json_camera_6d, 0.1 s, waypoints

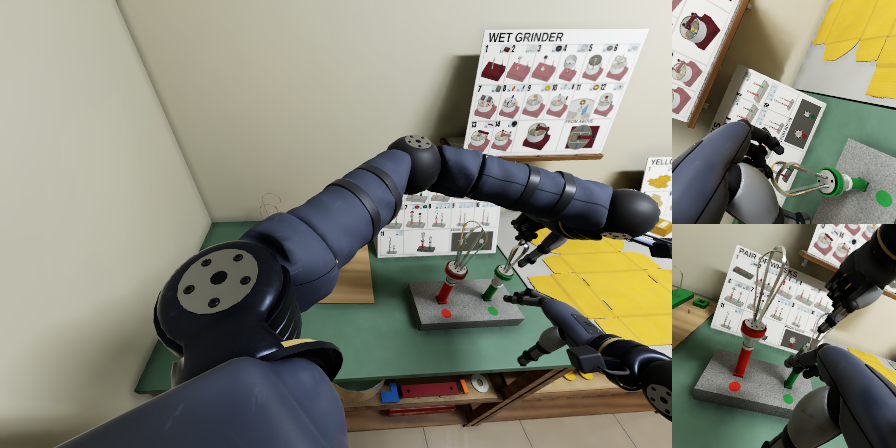R 361 206 506, -24 51 82, 18 -81 56, 96, tips 15 -12 123, 21 106 124, 4 106 125, -13 107 122, -28 104 102. L 427 56 584, -24 65 72, -41 61 -68, 49, tips 15 -3 124, 15 -90 125, 6 -44 74, -10 -41 65, -22 -39 59. Base. Head 61 42. Camera 680, 0 -75 -67
{"right": {"position": [0.361, 0.206, 0.506], "rotation": [-0.953, -0.285, -0.103, 0.182, -0.811, 0.556], "gripper": 0.096, "thumb": [0.015, -0.012, 0.123], "index": [0.021, 0.106, 0.124], "middle": [0.004, 0.106, 0.125], "ring": [-0.013, 0.107, 0.122], "little": [-0.028, 0.104, 0.102]}, "left": {"position": [0.427, 0.056, 0.584], "rotation": [0.881, 0.458, -0.118, -0.407, 0.607, -0.683], "gripper": 0.049, "thumb": [0.015, -0.003, 0.124], "index": [0.015, -0.090, 0.125], "middle": [0.006, -0.044, 0.074], "ring": [-0.010, -0.041, 0.065], "little": [-0.022, -0.039, 0.059]}, "base": [0.000, 0.000, 0.000], "head": [1.069, 0.729]}

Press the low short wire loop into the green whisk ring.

{"right": {"position": [0.361, 0.207, 0.507], "rotation": [-0.953, -0.289, -0.095, 0.189, -0.809, 0.556], "gripper": 0.096, "thumb": [0.015, -0.012, 0.123], "index": [0.021, 0.106, 0.124], "middle": [0.004, 0.106, 0.125], "ring": [-0.013, 0.107, 0.122], "little": [-0.028, 0.104, 0.102]}, "left": {"position": [0.427, 0.045, 0.575], "rotation": [0.886, 0.450, -0.109, -0.395, 0.610, -0.687], "gripper": 0.049, "thumb": [0.015, -0.003, 0.124], "index": [0.015, -0.090, 0.125], "middle": [0.006, -0.044, 0.075], "ring": [-0.010, -0.041, 0.064], "little": [-0.022, -0.039, 0.059]}, "base": [0.000, 0.000, 0.000], "head": [1.058, 0.729]}
